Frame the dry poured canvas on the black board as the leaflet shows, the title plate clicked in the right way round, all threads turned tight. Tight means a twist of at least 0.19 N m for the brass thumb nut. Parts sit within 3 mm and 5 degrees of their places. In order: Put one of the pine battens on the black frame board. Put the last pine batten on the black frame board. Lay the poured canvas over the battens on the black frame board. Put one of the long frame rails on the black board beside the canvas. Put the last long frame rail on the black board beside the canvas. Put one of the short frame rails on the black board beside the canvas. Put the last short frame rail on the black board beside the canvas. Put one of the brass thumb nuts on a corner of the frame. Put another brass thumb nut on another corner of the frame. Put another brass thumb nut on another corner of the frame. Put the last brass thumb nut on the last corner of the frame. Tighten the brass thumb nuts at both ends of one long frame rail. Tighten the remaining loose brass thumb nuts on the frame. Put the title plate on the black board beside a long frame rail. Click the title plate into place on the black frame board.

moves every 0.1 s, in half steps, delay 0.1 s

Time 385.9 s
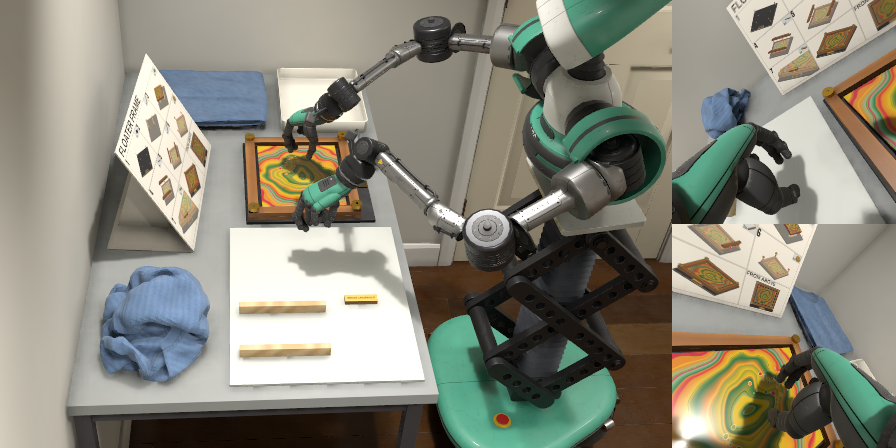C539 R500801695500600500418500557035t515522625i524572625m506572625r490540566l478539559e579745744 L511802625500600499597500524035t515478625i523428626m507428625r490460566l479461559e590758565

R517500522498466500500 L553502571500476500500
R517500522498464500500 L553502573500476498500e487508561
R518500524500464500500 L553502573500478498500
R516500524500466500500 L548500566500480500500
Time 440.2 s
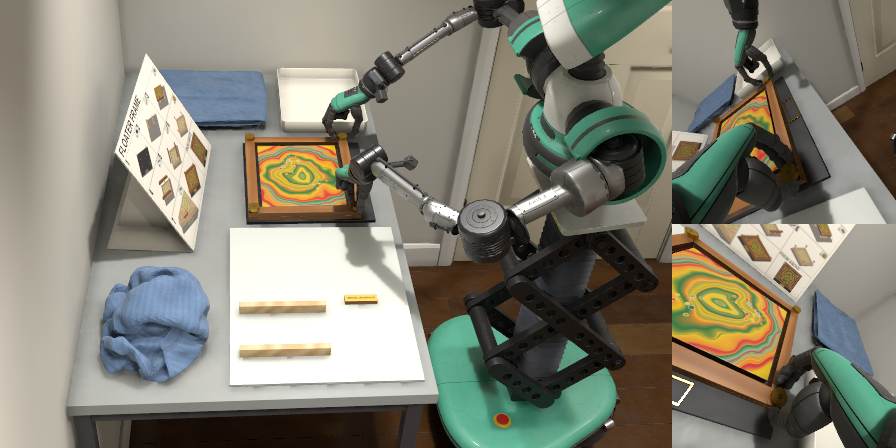C539 R526810729501600499400501504032t515524624i524569625m506570626r490540566l479540559e617734774 L534811656500600500520500402022t516473625i524436626m506435626r490459558l478460553e588754567

Lt499505500r500502503l500500502
Lm500497500r500501504l500500503
R502500500500498500500 L502500500500498500500t500501500r500500504l500500503
R502500500500472500500 L502500500500474500500t500499500r500499503l500500503
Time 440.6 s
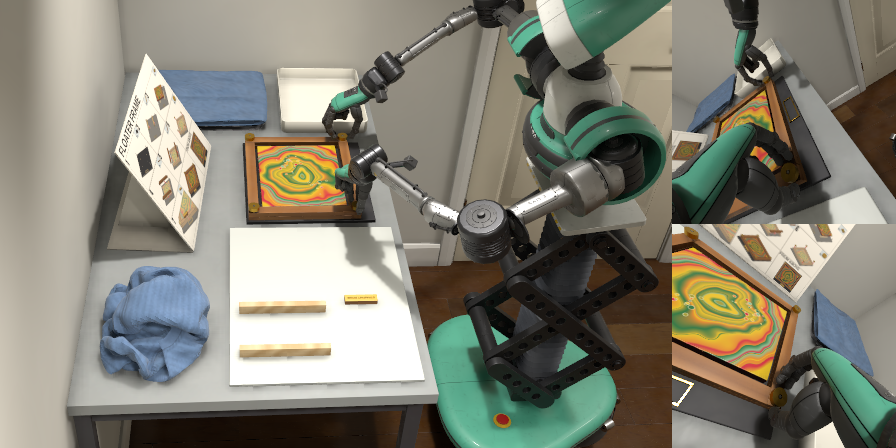C539 R526810729501600499400501504032t515524624i524569625m506570626r490540566l479540559e617734774 L534811656500600500520500402032t515477625i524431626m506430626r490460562l478460555e588754567

R502502500500444500500 L502500498500448500500r500500502
R502500500500432500500 L500498500500436500500r500500503l501501503
R500498502500432502500 L502498500500436500500
R498498502500432502500 L500498502500438500500e502502498
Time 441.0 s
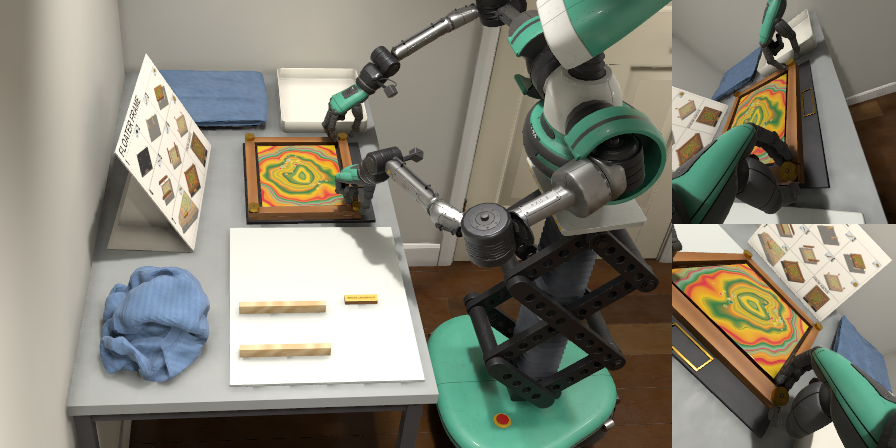C539 R526810729502600500407501464032t515524624i524569625m506570626r490540566l479540559e619733774 L534811655500600499555500416031t515476625i524430626m506430626r491460565l479460559e589754563

R500500500500432500500 L500500502500436500500
R500500498498428500500e471502492 L500498502500432500500
R500498498498424500500 L500498500500430500500
R498496498498416500500 L498498500500424500500
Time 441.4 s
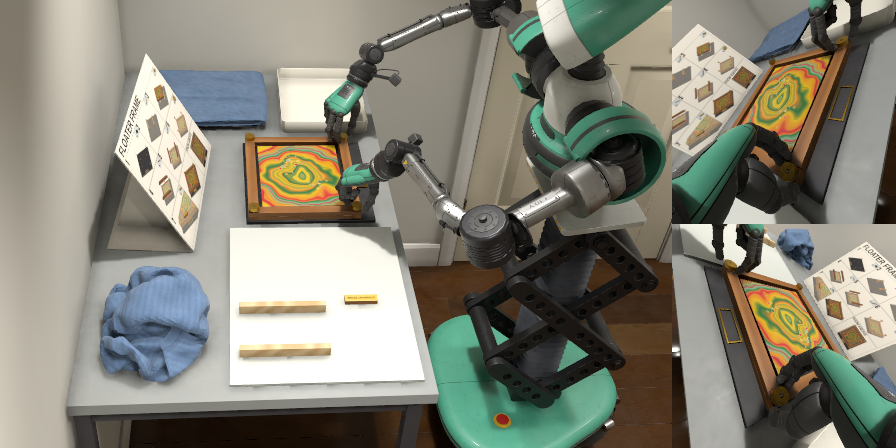C539 R526810729501600500437501422032t515524624i524569625m506570626r490540566l479540559e615734773 L534811656500600499588500452031t515476625i524430626m506430626r491460566l479461560e589756565

R502500498498420500500 L500500502500418500500
R500498498498450500500 L500500500500414500500e487518567
R502498500500482500500 L500500500500412500500
R502498500 L500500500498414500500
